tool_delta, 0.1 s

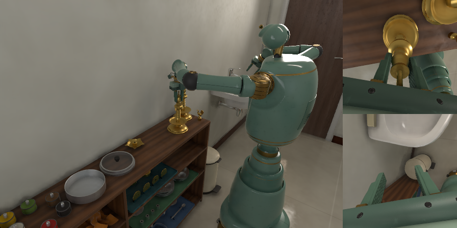R 640 545 1825, -38 86 33, 86 46 -22, 56. L 57 602 1387, 1 100 -3, 89 0 46, 31. Base. Camera 1621, 1 45 89, 100 -2 0

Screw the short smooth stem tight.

R500499500 L502499499499501558488 B500500500
